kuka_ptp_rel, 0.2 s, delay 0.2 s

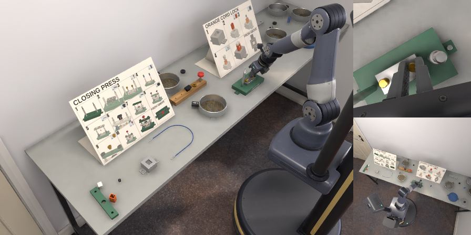R joints 21 25 110 10 20 163, 474 -143 56, 42 -10 -90, -23 -97 0, 13. Torso joints 436. Base. Camera -167 1090 1060, 49 -51 -71, -72 -70 0

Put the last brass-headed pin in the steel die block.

PTP_REL {A1 0.14, A2 -1.37, A3 -0.40, A4 -0.62, A5 1.76, A6 0.56}
GRIP(27.6)
